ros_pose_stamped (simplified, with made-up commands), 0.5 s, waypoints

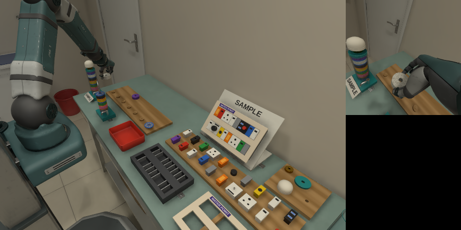R 508 405 213, -7 39 -92, 98 21 1, 29, tips 15 17 125, 15 76 126, 6 45 63. Base. Camera -14 -659 718, 58 58 -58, 70 -71 -1
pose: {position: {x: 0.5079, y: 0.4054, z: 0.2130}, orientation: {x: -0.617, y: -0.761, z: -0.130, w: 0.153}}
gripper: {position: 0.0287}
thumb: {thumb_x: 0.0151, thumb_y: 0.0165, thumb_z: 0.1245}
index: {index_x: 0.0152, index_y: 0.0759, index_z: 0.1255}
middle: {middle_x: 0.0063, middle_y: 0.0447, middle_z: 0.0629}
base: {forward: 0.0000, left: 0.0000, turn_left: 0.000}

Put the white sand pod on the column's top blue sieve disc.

pose: {position: {x: 0.4329, y: 0.3610, z: 0.2558}, orientation: {x: -0.610, y: -0.768, z: -0.123, w: 0.153}}
gripper: {position: 0.0137}
thumb: {thumb_x: 0.0159, thumb_y: 0.0255, thumb_z: 0.1235}
index: {index_x: 0.0159, index_y: 0.0683, index_z: 0.1246}
middle: {middle_x: 0.0063, middle_y: 0.0448, middle_z: 0.0629}
